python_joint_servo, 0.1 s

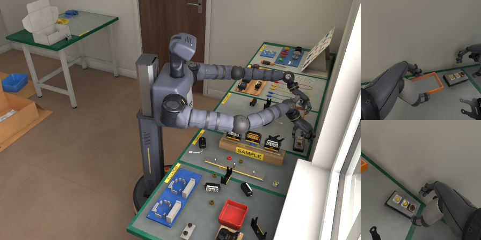R joints 81 -3 -77 42 44 -70 57, 739 12 84, 0 1 -100, 99 -14 0, 64, tips 15 7 124, 23 86 125, 7 87 125, -10 40 66, -21 39 60. L joints 74 33 -62 46 100 -56 4, 743 226 112, -8 -57 -82, -99 14 0, 49, tips 15 -14 124, 24 -77 125, 6 -77 125, -10 -43 55, -22 -42 50. Torso joints 565. Base. Camera 383 -1481 1208, -17 79 -58, 98 20 -1
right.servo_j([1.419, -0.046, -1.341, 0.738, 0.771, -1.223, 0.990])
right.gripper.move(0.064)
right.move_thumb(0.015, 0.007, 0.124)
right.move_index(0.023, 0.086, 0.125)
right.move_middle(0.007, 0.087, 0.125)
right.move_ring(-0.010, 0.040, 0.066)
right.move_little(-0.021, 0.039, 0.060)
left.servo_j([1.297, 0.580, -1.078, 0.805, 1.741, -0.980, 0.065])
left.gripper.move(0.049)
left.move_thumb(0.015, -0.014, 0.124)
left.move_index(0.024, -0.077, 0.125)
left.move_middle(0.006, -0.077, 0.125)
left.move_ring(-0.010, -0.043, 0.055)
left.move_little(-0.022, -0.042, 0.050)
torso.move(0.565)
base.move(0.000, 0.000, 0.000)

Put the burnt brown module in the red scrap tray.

right.servo_j([1.421, -0.053, -1.372, 0.723, 0.786, -1.210, 0.996])
right.gripper.move(0.065)
right.move_index(0.024, 0.087, 0.125)
left.servo_j([1.295, 0.583, -1.078, 0.810, 1.741, -0.978, 0.066])
left.gripper.move(0.033)
left.move_thumb(0.020, -0.064, 0.104)
left.move_index(0.021, -0.050, 0.118)
left.move_middle(0.005, -0.052, 0.116)
left.move_ring(-0.011, -0.043, 0.056)
left.move_little(-0.021, -0.041, 0.051)
